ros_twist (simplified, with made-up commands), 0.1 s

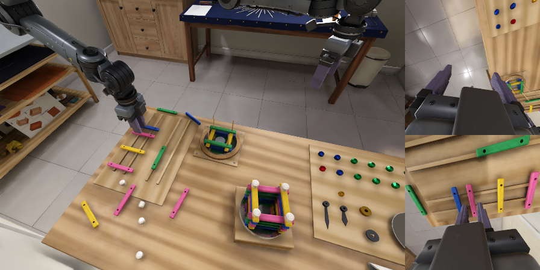R 198 -199 61, 0 0 -100, 46 -89 0, 23. L 594 270 220, 0 0 -100, 0 -100 0, 94. Base. Camera 705 -351 556, -48 44 -76, 70 71 -3

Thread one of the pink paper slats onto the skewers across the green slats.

right_twist: {linear: {x: 0.001, y: 0.000, z: -0.040}, angular: {x: 0.00, y: 0.00, z: 0.00}}
right_gripper: {position: 0.023}
left_twist: {linear: {x: 0.000, y: 0.000, z: 0.000}, angular: {x: 0.00, y: 0.00, z: 0.00}}
left_gripper: {position: 0.094}
cmd_vel: {linear: {x: 0.000, y: 0.000}, angular: {z: 0.00}}
